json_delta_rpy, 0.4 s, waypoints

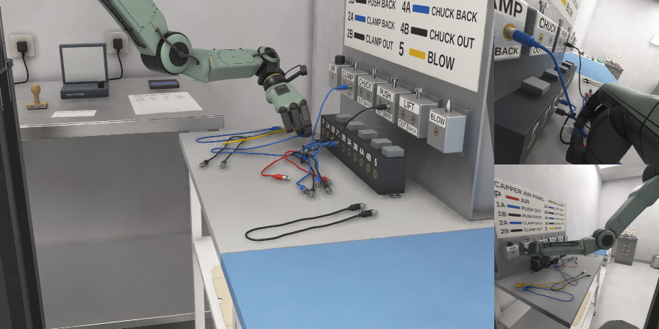R 644 150 38, 28 -25 -93, -6 -97 25, 0, tips 22 43 128, 25 67 130, 8 54 76, -13 51 67. Base. Camera 219 -1326 477, 17 93 -32, 98 -18 -1

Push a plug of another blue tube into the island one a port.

{"arm": {"position": {"x": 21.1, "y": -0.2, "z": -7.9}, "rotation": {"roll": 0.3, "pitch": -0.3, "yaw": 0.1}, "thumb": {"thumb_x": 3.1, "thumb_y": 22.0, "thumb_z": -12.0}, "index": {"index_x": 4.2, "index_y": -21.0, "index_z": -13.0}, "middle": {"middle_x": 0.0, "middle_y": -0.2, "middle_z": 0.6}, "ring": {"ring_x": 0.0, "ring_y": 0.0, "ring_z": -0.1}}}
